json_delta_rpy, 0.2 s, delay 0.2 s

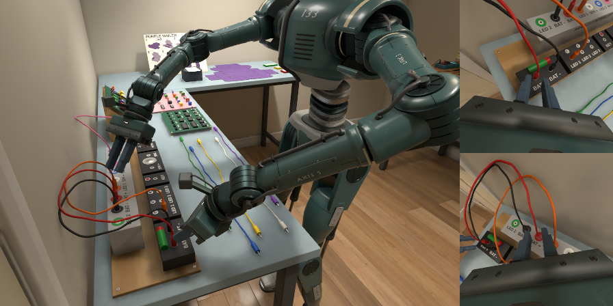R 651 92 988, 53 44 -73, 65 -76 1, 22. L 535 289 907, 51 -44 -74, -65 -76 0, 22. Base. Camera 609 776 1365, -31 -82 -48, -94 35 0

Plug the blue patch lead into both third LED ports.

{"right": {"position": {"x": -14.3, "y": -18.3, "z": 18.1}, "rotation": {"roll": -5.3, "pitch": 2.5, "yaw": 2.5}}, "left": {"position": {"x": -8.1, "y": 2.1, "z": 11.4}, "rotation": {"roll": 5.8, "pitch": 2.8, "yaw": -2.4}}}
